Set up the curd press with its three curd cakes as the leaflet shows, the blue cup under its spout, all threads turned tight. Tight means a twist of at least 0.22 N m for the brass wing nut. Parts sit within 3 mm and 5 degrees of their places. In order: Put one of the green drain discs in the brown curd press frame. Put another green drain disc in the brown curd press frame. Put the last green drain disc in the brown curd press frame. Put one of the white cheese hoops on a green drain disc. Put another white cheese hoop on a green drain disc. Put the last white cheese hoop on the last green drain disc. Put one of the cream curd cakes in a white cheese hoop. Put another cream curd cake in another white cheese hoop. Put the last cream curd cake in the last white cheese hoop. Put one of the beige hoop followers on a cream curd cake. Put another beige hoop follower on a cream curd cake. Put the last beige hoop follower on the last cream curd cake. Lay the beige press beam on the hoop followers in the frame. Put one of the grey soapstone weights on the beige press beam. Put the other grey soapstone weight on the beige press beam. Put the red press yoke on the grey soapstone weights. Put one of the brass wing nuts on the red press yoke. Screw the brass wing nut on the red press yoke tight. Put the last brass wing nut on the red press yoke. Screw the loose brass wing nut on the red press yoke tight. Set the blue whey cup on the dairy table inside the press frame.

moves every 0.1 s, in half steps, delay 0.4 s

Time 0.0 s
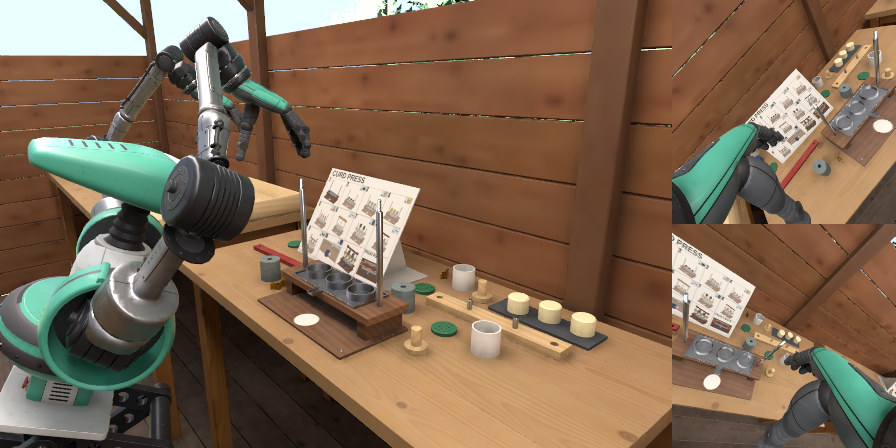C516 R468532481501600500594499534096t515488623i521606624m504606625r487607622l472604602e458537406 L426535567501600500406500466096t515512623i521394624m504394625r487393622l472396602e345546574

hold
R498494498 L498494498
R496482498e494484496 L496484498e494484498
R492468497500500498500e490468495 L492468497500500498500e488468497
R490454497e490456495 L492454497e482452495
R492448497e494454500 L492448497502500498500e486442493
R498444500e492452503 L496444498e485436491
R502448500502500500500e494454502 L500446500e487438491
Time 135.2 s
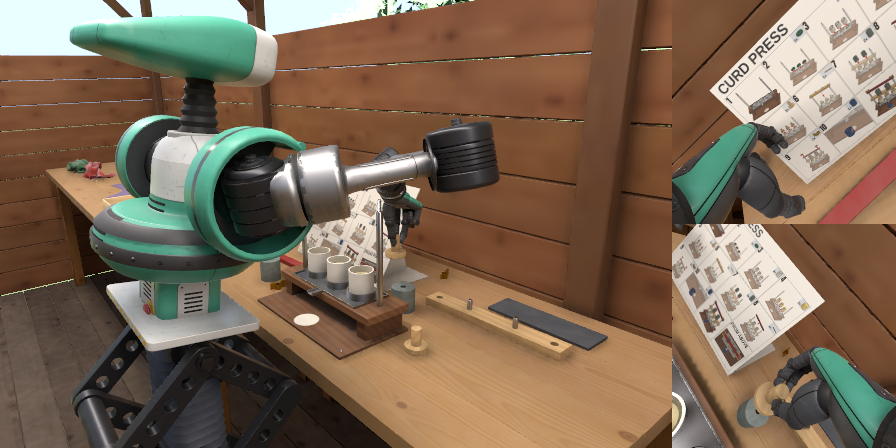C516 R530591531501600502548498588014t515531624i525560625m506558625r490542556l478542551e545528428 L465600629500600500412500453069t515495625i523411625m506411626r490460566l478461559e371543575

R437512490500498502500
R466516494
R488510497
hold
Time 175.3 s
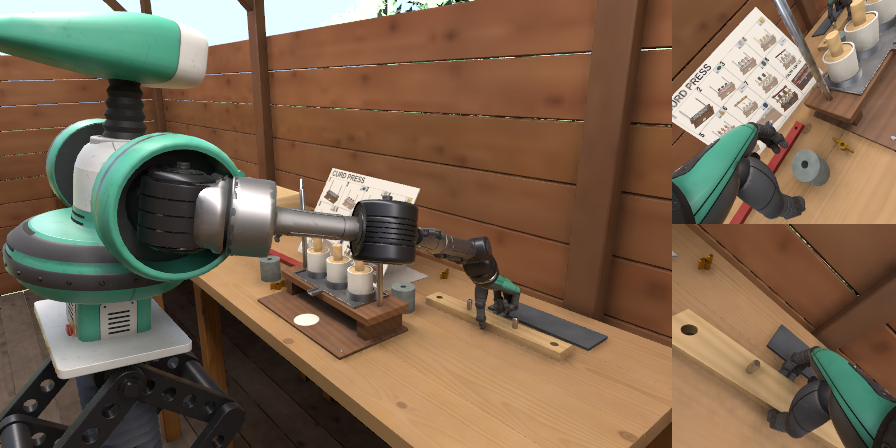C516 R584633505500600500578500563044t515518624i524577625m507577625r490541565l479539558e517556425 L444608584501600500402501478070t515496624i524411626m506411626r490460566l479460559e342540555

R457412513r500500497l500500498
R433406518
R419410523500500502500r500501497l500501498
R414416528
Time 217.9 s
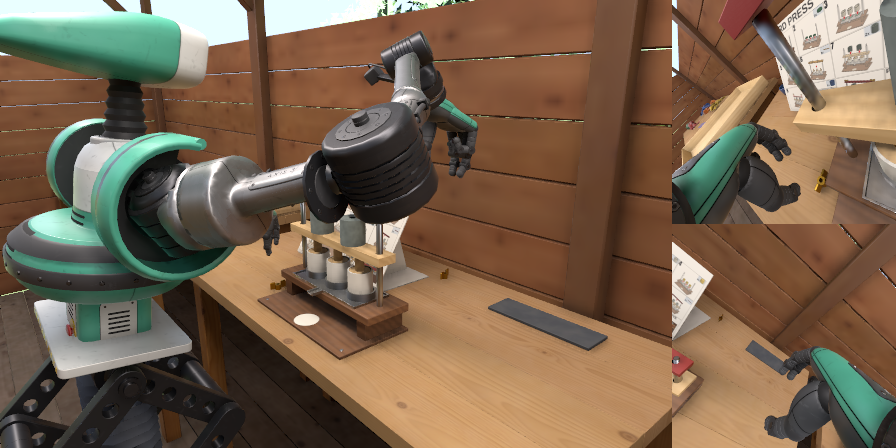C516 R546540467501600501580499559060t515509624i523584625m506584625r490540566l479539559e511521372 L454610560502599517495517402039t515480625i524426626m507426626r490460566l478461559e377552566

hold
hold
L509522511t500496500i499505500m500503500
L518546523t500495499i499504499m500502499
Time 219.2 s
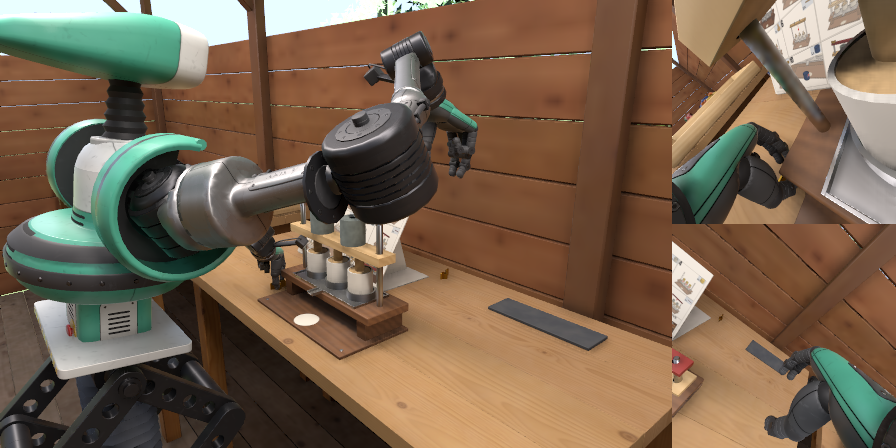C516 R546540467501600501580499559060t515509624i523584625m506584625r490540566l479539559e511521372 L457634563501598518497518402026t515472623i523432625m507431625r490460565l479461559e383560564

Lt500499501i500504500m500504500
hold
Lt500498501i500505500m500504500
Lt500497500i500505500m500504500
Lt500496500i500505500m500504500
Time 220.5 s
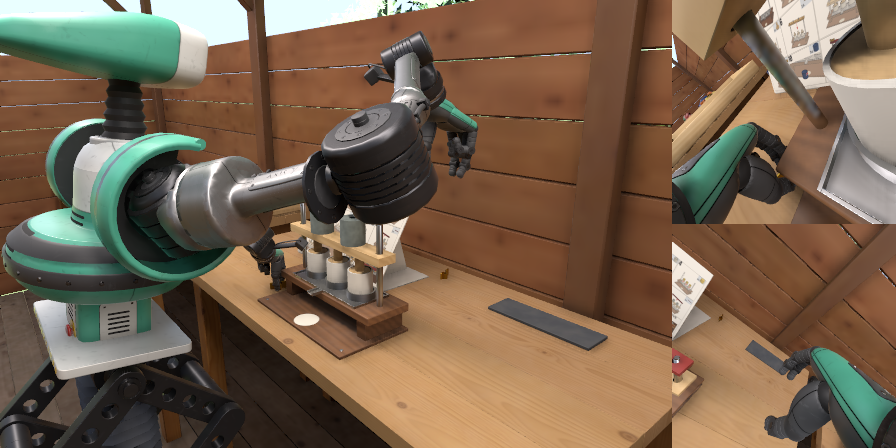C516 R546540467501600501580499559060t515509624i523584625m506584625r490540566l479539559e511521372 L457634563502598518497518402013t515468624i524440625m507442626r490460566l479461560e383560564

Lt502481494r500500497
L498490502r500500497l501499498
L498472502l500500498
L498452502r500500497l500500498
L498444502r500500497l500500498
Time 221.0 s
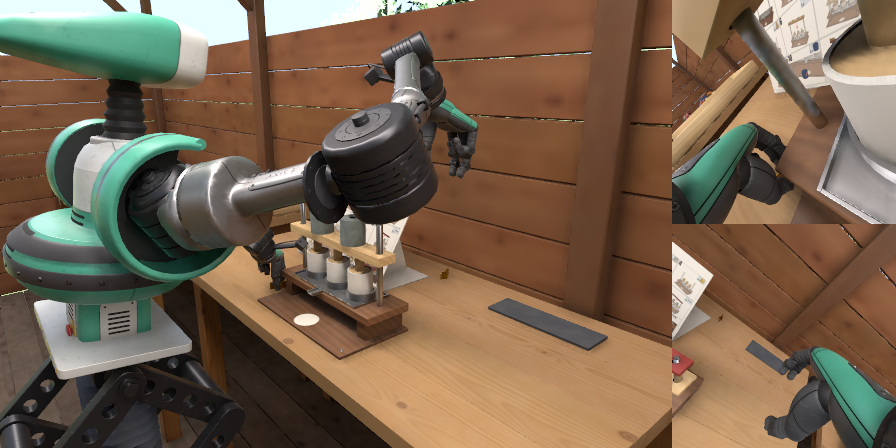C516 R546540467501600501580499559060t515509624i523584625m506584625r490540566l479539559e511521372 L457634563501598518497518402009t515466624i524442625m506442624r490460563l479461557e383560564

L498438504
L494438506500504500500r500499498l500499498
L497428510500510500500
L497416514500518500500e458456505
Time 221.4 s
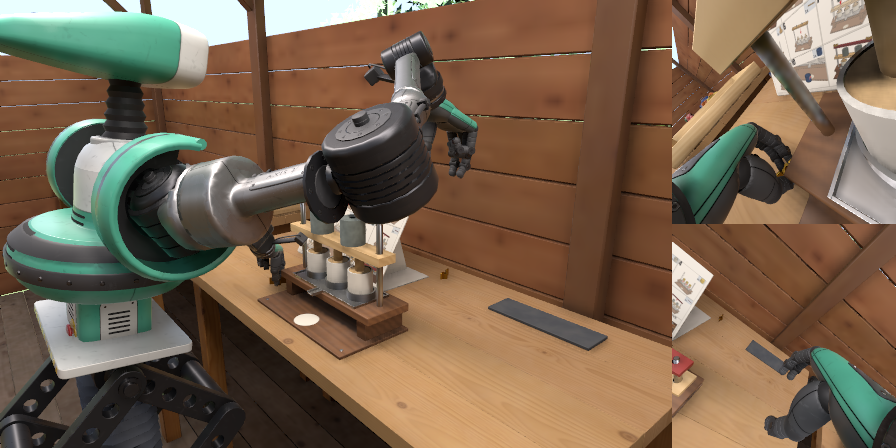C516 R546540467501600501580499559060t515509624i523584625m506584625r490540566l479539559e511521372 L456628564501598518497518402009t515466624i524442625m506442624r490460560l479460554e381558565

L505400520500524500500t503482494r500499499l500499499
L514394523500530500500
L524392526500534500500
L532394528500536500500r499499499
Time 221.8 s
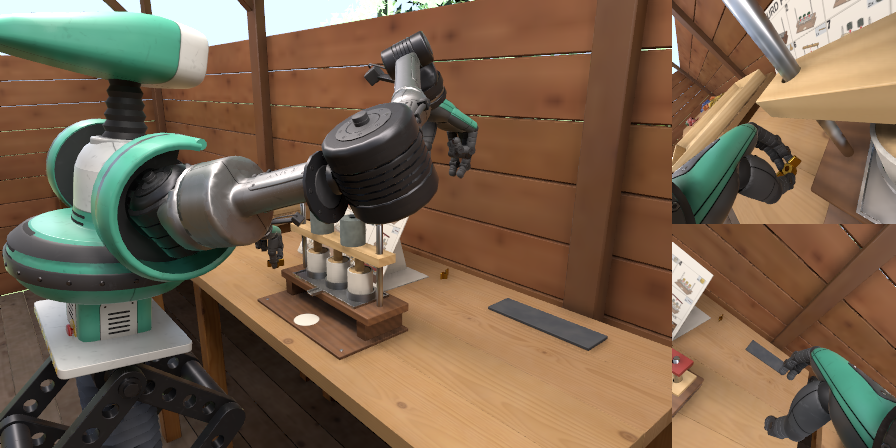C516 R546540467501600501580499559060t515509624i523584625m506584625r490540566l479539559e511521372 L456614565502598518493518402009t515466624i524442625m506442624r490459558l479459552e375551566

L536396530500536500500
L540396529500538500500
L540396521500538500500e496468498
L541394511500536500500
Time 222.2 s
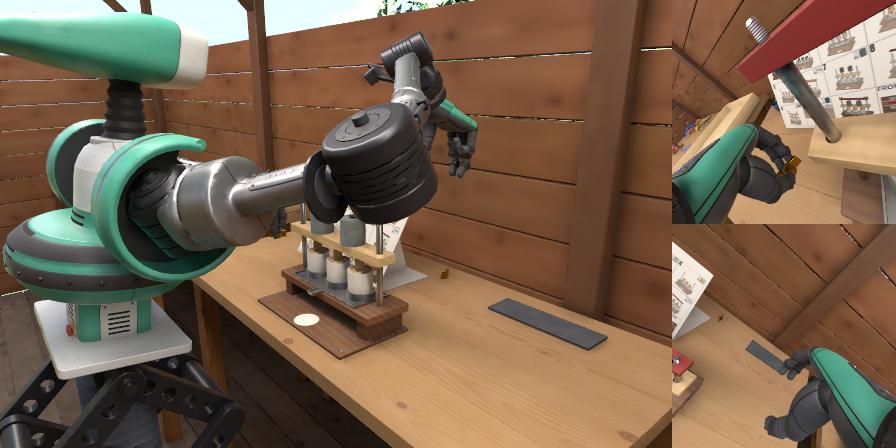C516 R546540467501600501580499559060t515509624i523584625m506584625r490540566l479539559e511521372 L458595569505598517475518405009t515466624i524442625m506442624r490458557l478458551e369545566

L540398491500534498500
L536408466500532498500t504482493i497511496r500499499
L530424442502530498500
L521446426502524500500
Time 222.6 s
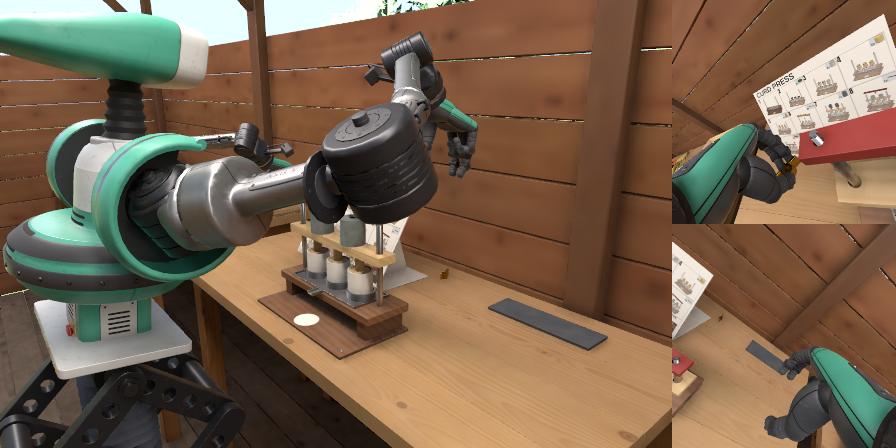C516 R546540467501600501580499559060t515509624i523584625m506584625r490540566l479539559e511520372 L467572575509598515448517416009t515466624i524442625m506442624r490458556l478458551e367537565

L513474431500516500500
L509496451
L506508474e508494501
hold
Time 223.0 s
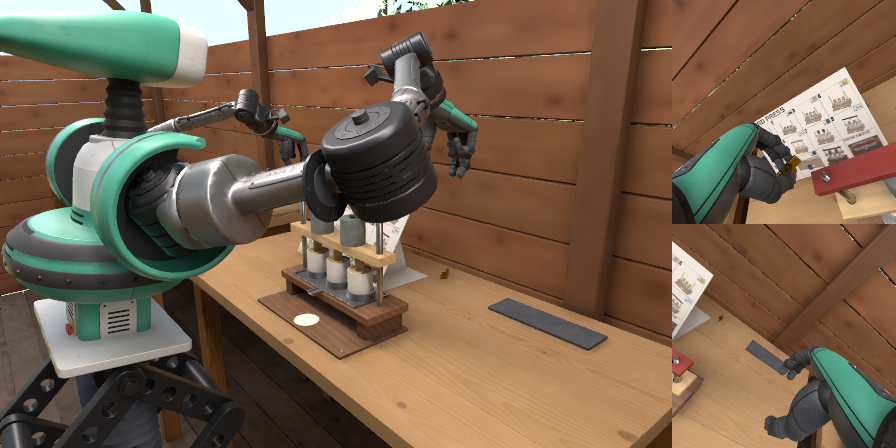C516 R546540467501600501580499559060t515509624i523584625m506584625r490540566l479539559e511520372 L474554567513598513431518430009t516465624i523441625m506443624r490457556l478458551e372534566

hold
hold
hold
L498506502494500498500
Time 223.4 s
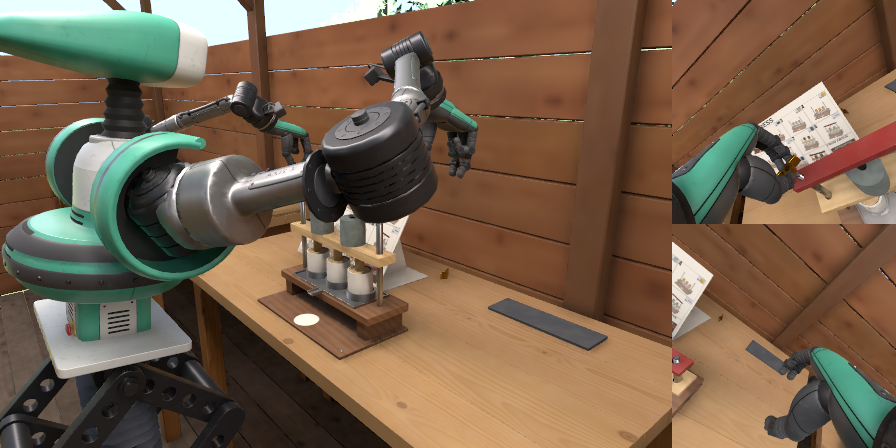C516 R546540467501600501580499559060t515509624i523584625m506584625r490540566l479539559e511521372 L476553558514598512428518433009t516465624i523441625m506443624r490457556l478458551e374533566

L498514504490500499500
L500514504492500499500
L500508502
L500506500
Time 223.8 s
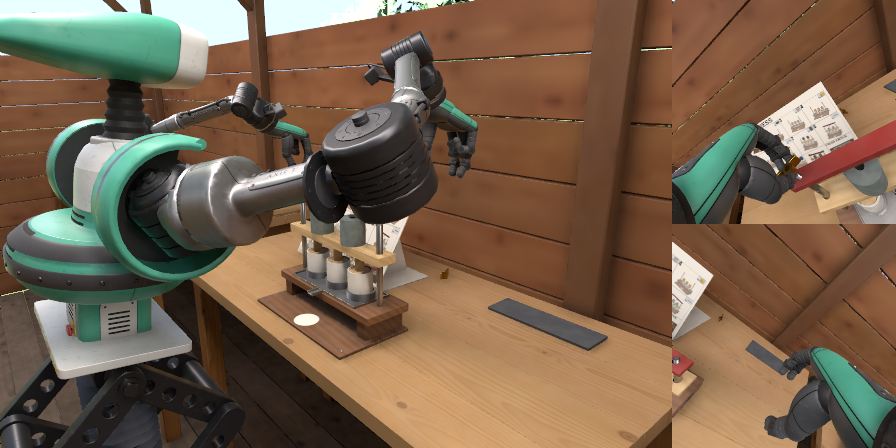C516 R546540467501600501580499559060t515509624i523584625m506584625r490540566l479539559e511521372 L476553558514598512428518433009t516465624i523441625m506443624r490457556l478458551e374533566

L500506498
hold
L500502500
hold
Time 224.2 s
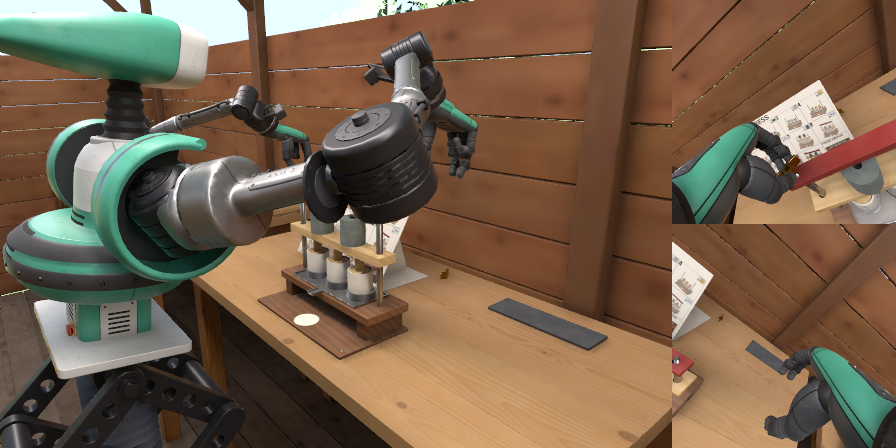C516 R546540467501600501580499559060t515509624i523584625m506584625r490540566l479539559e511521372 L476556558515599507428515432009t516465624i523441625m506443624r490457556l478458551e373534566

hold
Lt502482494
L498500500
L498502500
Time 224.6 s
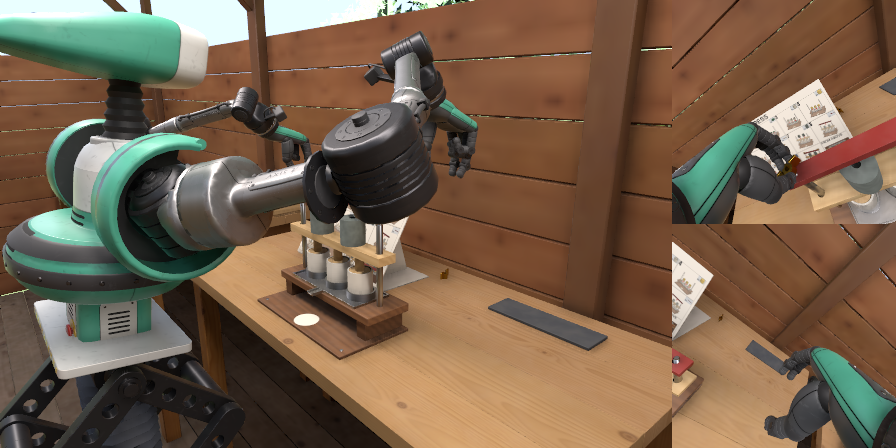C516 R546540467501600501580499559060t515509624i523584625m506584625r490540566l479539559e511521372 L476557558514599507428515432009t516465624i523441625m506443624r490457556l478458551e373534566

L500504500
L500504500
L500504500
hold
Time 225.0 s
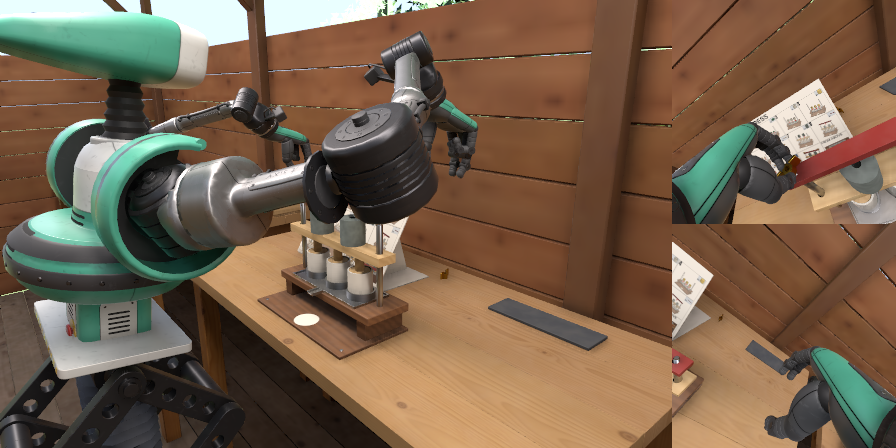C516 R546540467501600501580499559060t515509624i523584625m506584625r490540566l479539559e511521372 L476557558515599507428515432009t515466624i523441625m506443624r490457556l478458551e372534566

hold
Lt501491497i499506498m500503499
Lt500501500i500501500m500501500
Li500499500m500499500
Lt500501500i500498500m500498500
Lt500502500i500498500m500498500
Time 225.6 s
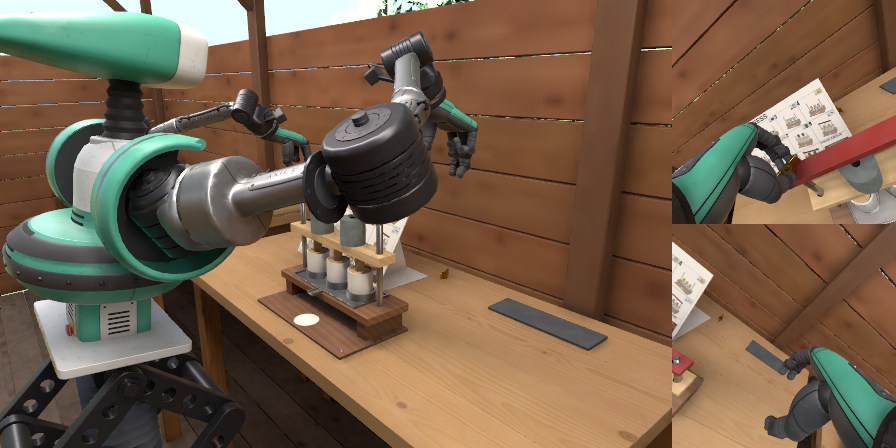C516 R546540467501600501580499559060t515509624i523584625m506584625r490540566l479539559e511521372 L476558558515599507428516432012t515467624i524440626m506442625r490457556l478458551e372534566

Lt500503500i500497500m500497500
Lt500507500i500492500m500492500r500501504l500501502
Li500493499l501503503
Lt500504500i500496500m500494501r500502507l501502505
Li500499500l500501503
Lr500499503l500500502
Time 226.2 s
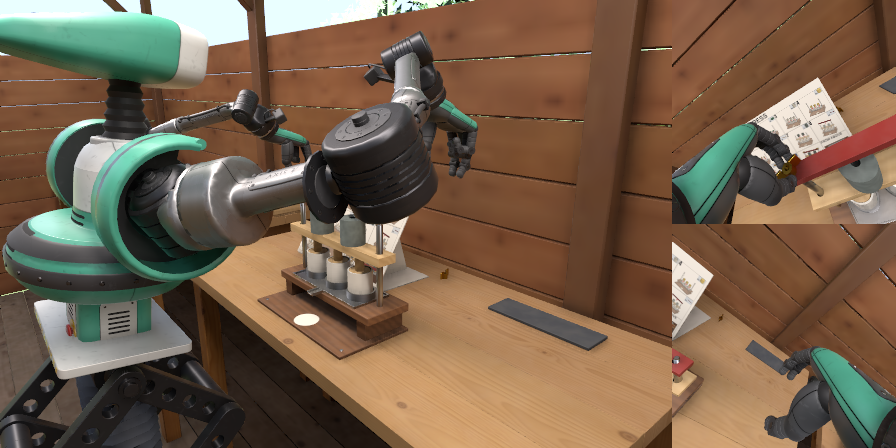C516 R546540467501600501580499559060t515509624i523584625m506584625r490540566l479539559e511521372 L476558558514599507428515432017t515470624i524437626m506439625r490457556l478458551e372534566

L500498500r500500502l500500502
Lr500500502
Ll501500502
L496486498r500501501
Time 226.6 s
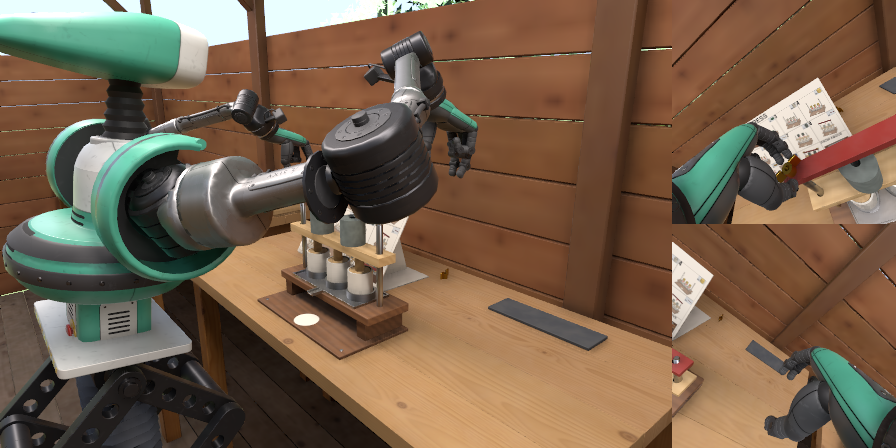C516 R546540467501600501580499559060t515509624i523584625m506584625r490540566l479539559e511521372 L476558558514599507428515432028t515475624i524432625m506432626r490459563l478461556e372534566

L490466497r500501501l500500502
L480454495498508502500l500500501
L467462492495522508500
L459474491493530514500
L459486489493534514500
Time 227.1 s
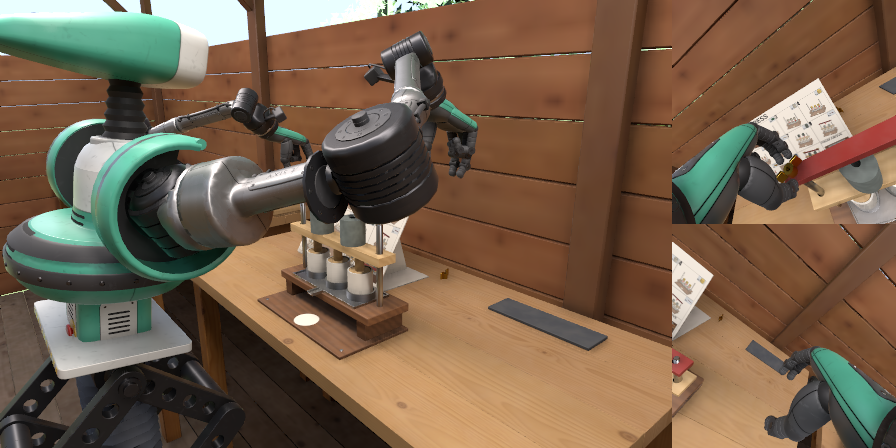C516 R546540467501600501580499559060t515509624i523584625m506584625r490540566l479539559e511521372 L475555558515599507428516432029t515475624i524432625m506432626r490460566l479461559e372534566

L461492489493534514500
L461498489495534516500
L459500489495534516500
L457502489497532516500
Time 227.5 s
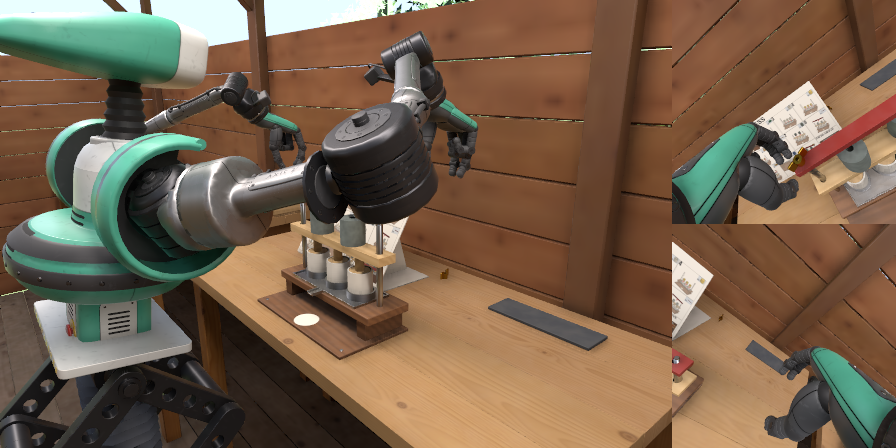C516 R546540467501600501580499559060t515509624i523584625m506584625r490540566l479539559e511521372 L469549556509600502418508443029t515475624i524432625m506432626r490460566l479461560e368533565

L465502490497524512500
L482502495
hold
L500500500
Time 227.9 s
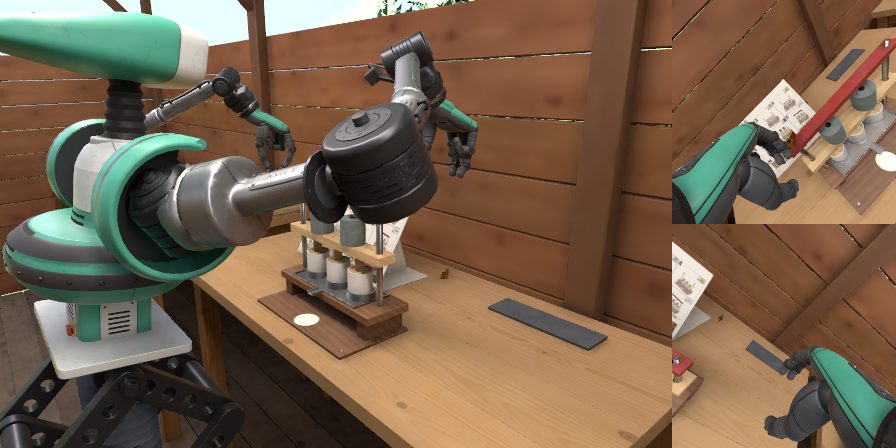C516 R546540467501600501580499559060t515509624i523584625m506584625r490540566l479539559e511521372 L459549553496600498406496467029t515475624i524432625m506432626r490460566l479461560e361533564

hold
hold
Lt515495500i501490501m500495501r500500501
Lt539475492i502464497m500479505r500500517l500501506
Lt549456477i503444486m500450499r496473548l497492530
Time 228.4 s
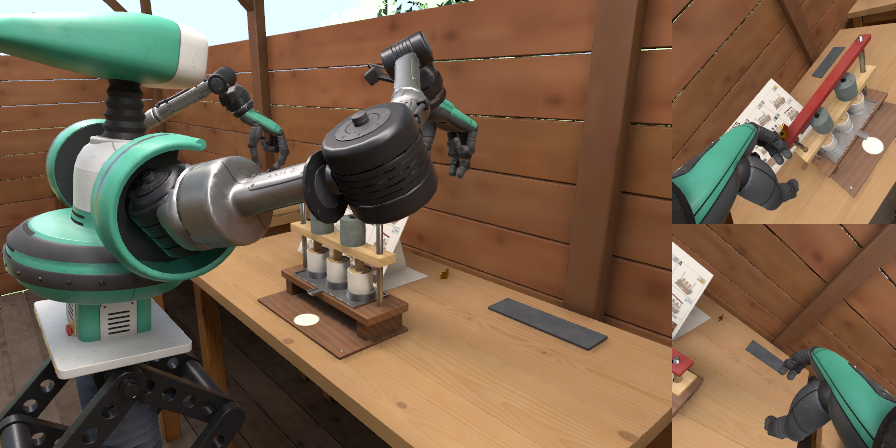C516 R546540467501600501580499559060t515509624i523584625m506584625r490540566l479539559e511521372 L457550553494600498404493472029t515475624i524432625m506432626r490460566l479461560e360534563

Lt535443462i502441473m498427479r493421546l487457543
Lt501442456i500464478m498441473r493403514l480425523
Lt489463471r497425483l482431497
Lt489485489i500495494m499495495r500477488l494467489
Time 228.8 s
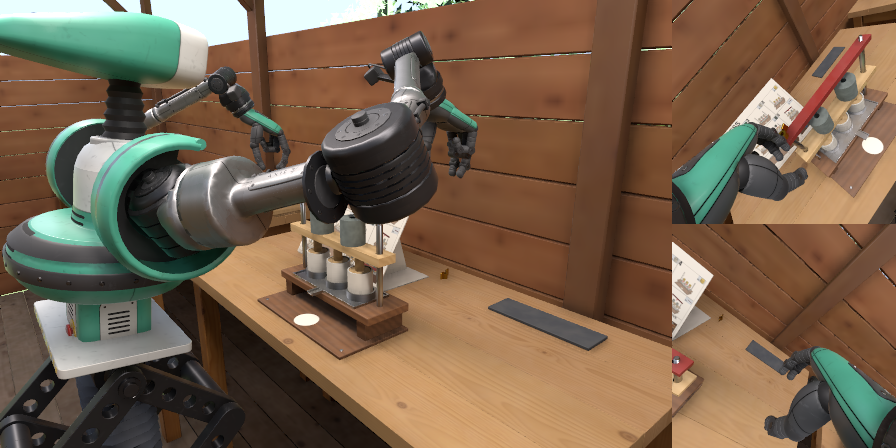C516 R546540467501600501580499559060t515509624i523584625m506584625r490540566l479539559e511521372 L457550553494600498404493472037t554453617i526396623m506407630r490459589l480462571e360534563

Lt495499501i501501501m500510509r500497498l500491494
Lt496507510i502508508m500550523r501529515l502506504
Lt489514515i502522517m501595500r505577507l507539512
Lt481519515i502525517m501594452r507595466l516573490
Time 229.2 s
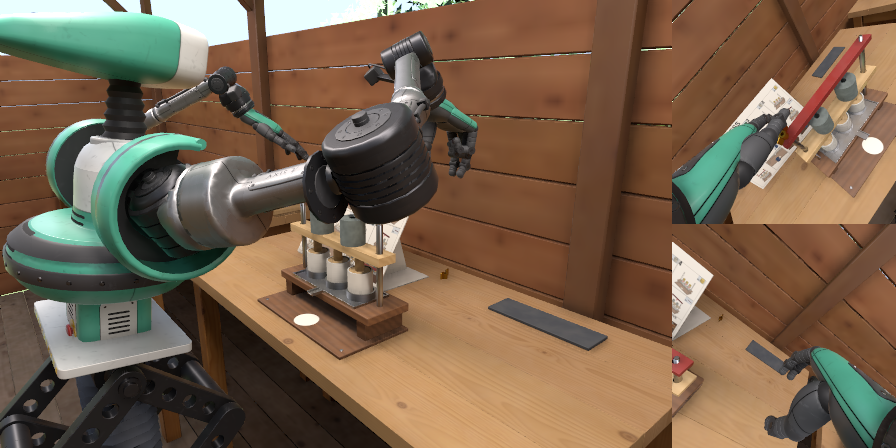C516 R546540467501600501580499559060t515509624i523584625m506584625r490540566l479539559e511521372 L457549553494600498404493472029t560398575i526360600m504349605r483361604l459386593e360534563

Lt478516509i501519511m500554438r505565441l516565461
Lt486510505i500511505r502521450l516532452
Lt494502499i500505502l506505474
Lt499502500m500500496r500499495l500500490
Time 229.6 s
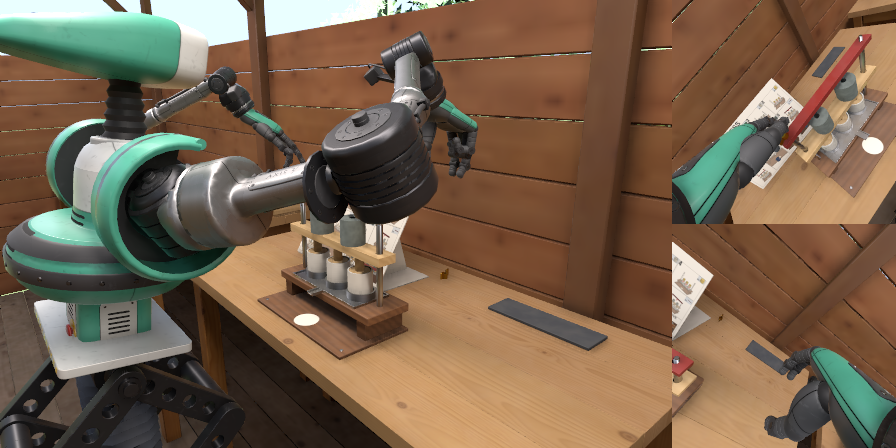C516 R546540467501600501580499559060t515509624i523584625m506584625r490540566l479539559e511521372 L457550553494600498404493472000t547411591i529379616m505448606r488442610l462431603e360534563

L500502500t500502500r500500498
L500514500r500499499l500499498
L498528500l500499499
L496534502l500500499
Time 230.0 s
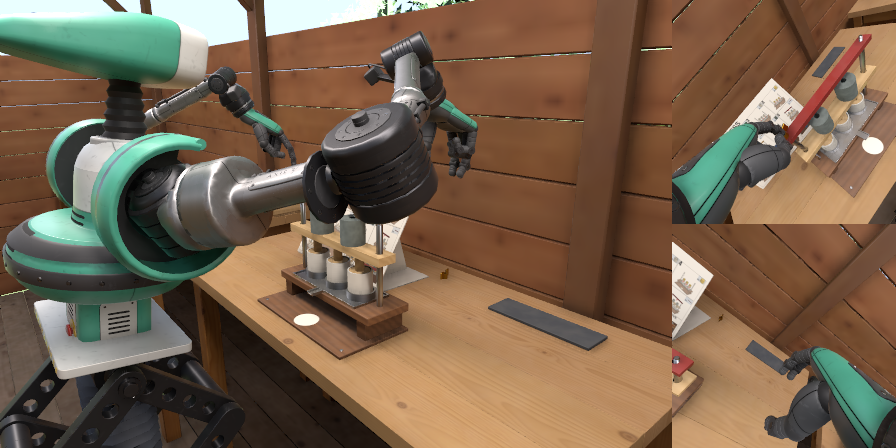C516 R546540467501600501580499559060t515509624i523584625m506584625r490540566l479539559e511521372 L457549553494600498404493472000t533419593i529390621m505460565r490463560l478463557e360534563

L494532506
L491520519
L492508531
L498502536
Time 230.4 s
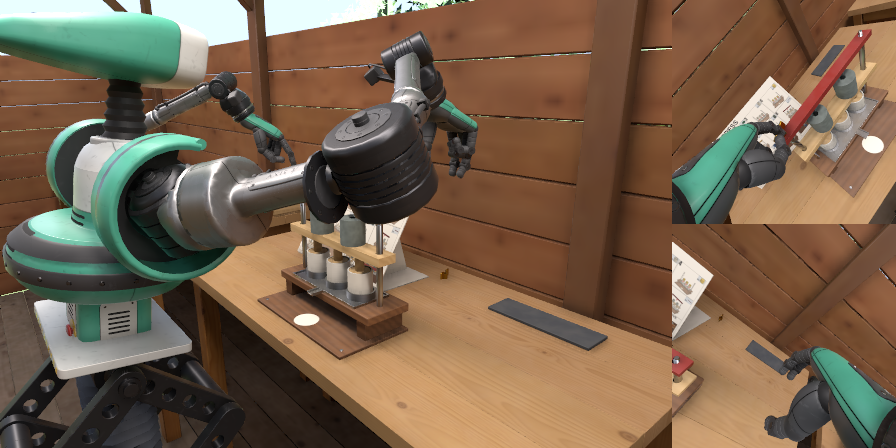C516 R546540467501600501580499559060t515509624i523584625m506584625r490540566l479539559e511521372 L456554553494600498404493472000t533422594i529390621m505460564r490462559l478462555e358535563

L512500535
L526500530i498500500
L535500520i498499500
L538502503i498499500e537490512
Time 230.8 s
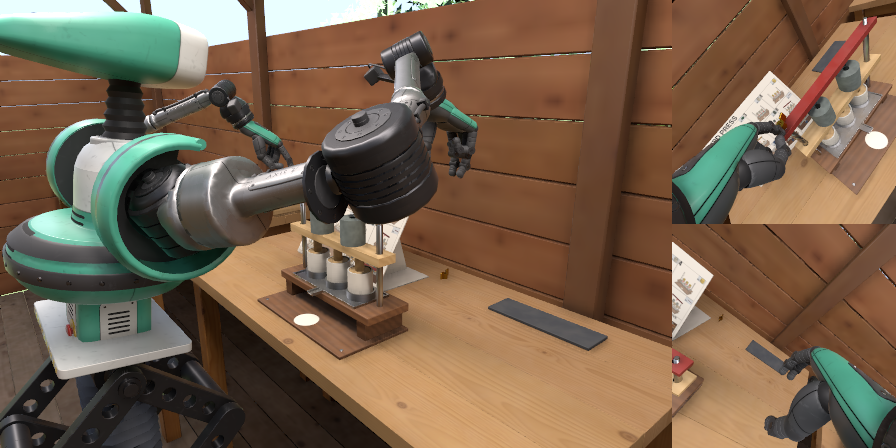C516 R546540467501600501580499559060t515509624i523584625m506584625r490540566l479539559e511521372 L455557558494600498404493472000t533422594i530391621m505460564r490462559l478463554e355536562

L537500489i499496499
L530498476
L520498465i501495498
L505500458i502495498
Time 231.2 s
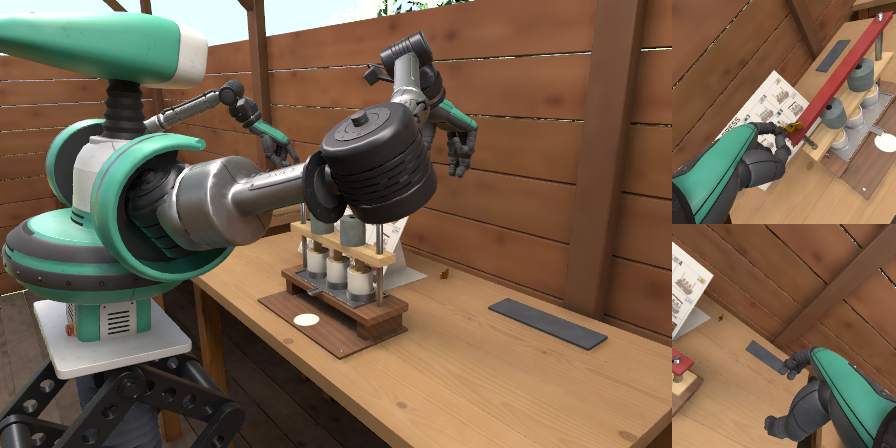C516 R546540467501600501580499559060t515509624i523584625m506584625r490540566l479539559e511521372 L461557562493600497404493472000t533422594i528394622m505460564r490462559l478463554e361535564

L491500458
L476500468i503498500
L464498478
L459500493i503502501
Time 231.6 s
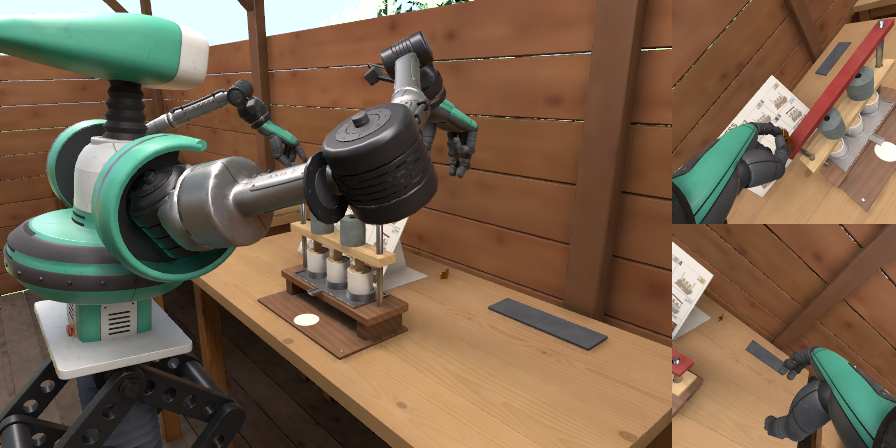C516 R546540467501600501580499559060t515509624i523584625m506584625r490540566l479539559e511521372 L465557556493600498404493472000t533422594i526389621m505460564r490462559l478463554e366534565

L460500507i502503501
L467500522i501504502
L478500534i499504502
L493500541i498505502
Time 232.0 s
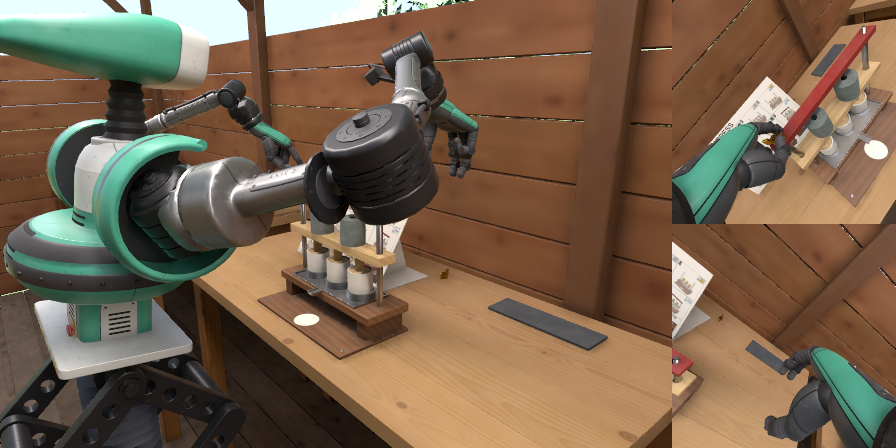C516 R546540467501600501580499559060t515509624i523584625m506584625r490540566l479539559e511521372 L460557552494600498404494472000t533422594i530384619m505460564r490462559l478463554e360535564

L507500540i497505502
L520500535i497503501
L532500526i497503501
L539500509i497501500
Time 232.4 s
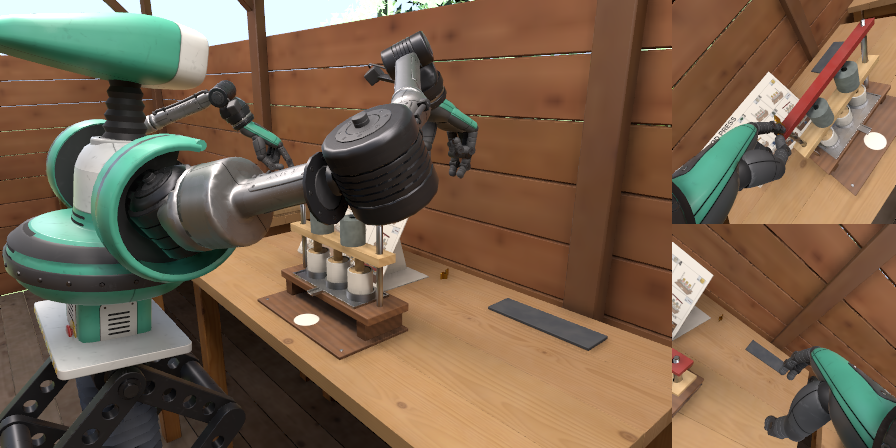C516 R546540467501600501580499559060t515509624i523584625m506584625r490540566l479539559e511521372 L455557557494600498404493473000t533422594i533388621m505460564r490462559l478463554e355536562

L540500493i497499499
L535502478i498497499
L526502468i499495499
L509500461i501494498
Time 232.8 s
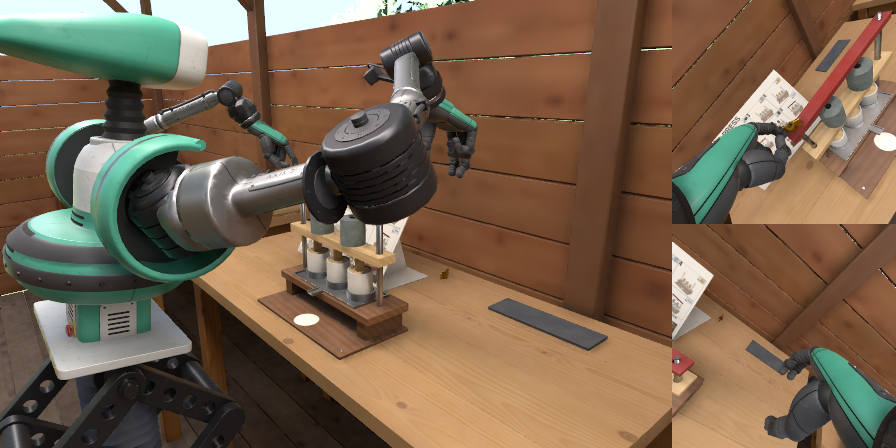C516 R546540467501600501580499559060t515509624i523584625m506584625r490540566l479539559e511521372 L460557562494600498404493472000t533422594i530395623m505460564r490462559l478463554e359536563

L495498458i502495498e494490498
L480498463i502495498e482494495
L468498472i502498499e471500492
L461500487i503500500e465506490
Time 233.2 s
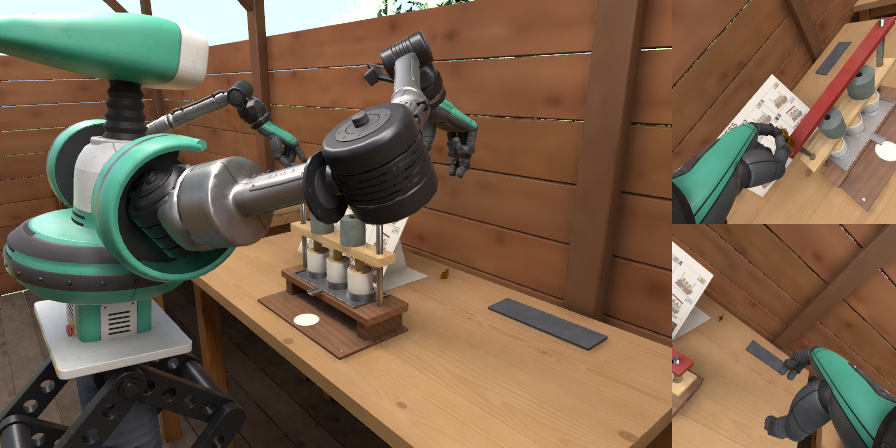C516 R546540467501600501580499559060t515509624i523584625m506584625r490540566l479539559e511521372 L466557558493600498404493472000t533422594i525394623m505460564r490462559l478463554e365535565

L460498503i503502501
L463500518i503505502
L472500530
L488500537i500504502
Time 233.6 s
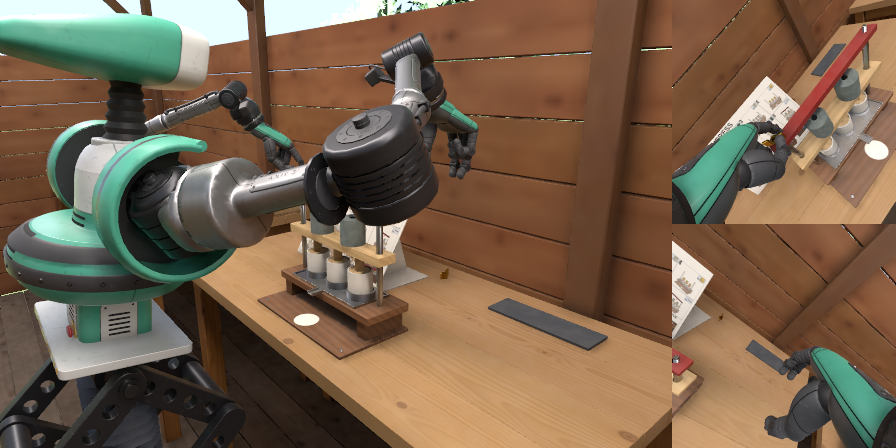C516 R546540467501600501580499559060t515509624i523584625m506584625r490540566l479539559e511521372 L461557552494600498404494472000t533422594i527385619m505460564r490462559l478463554e361535564

L503500540i498504502
L518500537i497504502
L530500530i497503501
L537500514i497500500
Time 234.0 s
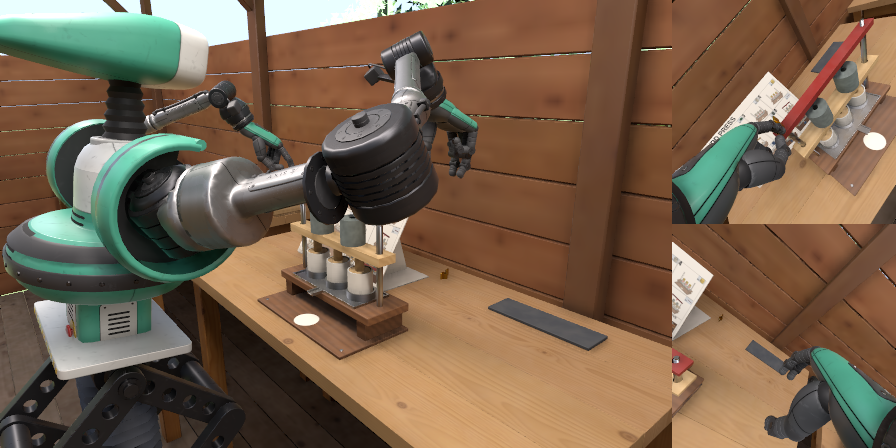C516 R546540467501600501580499559060t515509624i523584625m506584625r490540566l479539559e511521372 L455557557494600498404493472000t533422594i532388620m505460564r490462559l478463554e355536562

L540500497i497497499
L535500482i497496499
L528500472
L514500463i501495498
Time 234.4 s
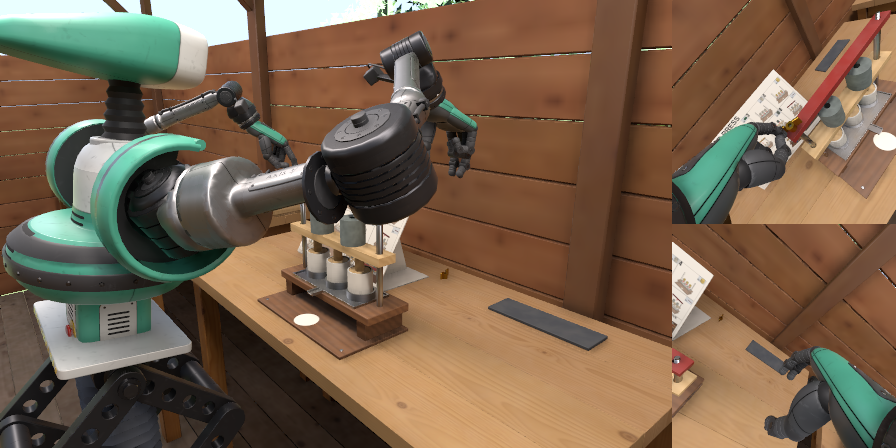C516 R546540467501600501580499559060t515509624i523584625m506584625r490540566l479539559e511521372 L459557562494600498404493472000t533422594i530395623m505460564r490462559l478463554e358536563

L503500460i502494498
L498500470i502494498
Li503497499
L498498496
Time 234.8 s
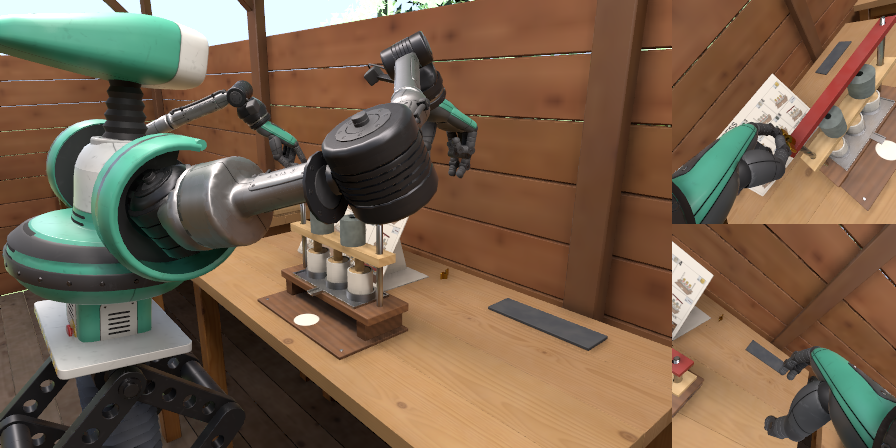C516 R546540467501600501580499559060t515509624i523584625m506584625r490540566l479539559e511521372 L465558558493600498404493472000t533422594i525393622m505460564r490462559l478463554e366535565

Li503501500
Li503502501
Li503503501
Li503504502
